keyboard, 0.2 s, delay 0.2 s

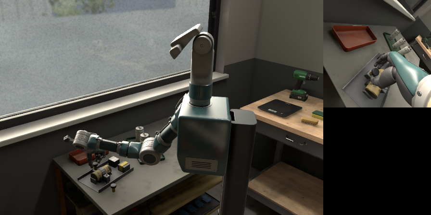R -330 902 1369, 0 100 1, 36 -1 93, 35, tips 15 22 124, 23 72 126, 6 72 125, -10 40 66, -22 39 60. Base. Camera 1800, 0 39 92, 100 -1 0

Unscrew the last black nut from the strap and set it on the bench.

> q3 x16 thumb 0 9 0 index 0 -10 0 middle 0 -8 0
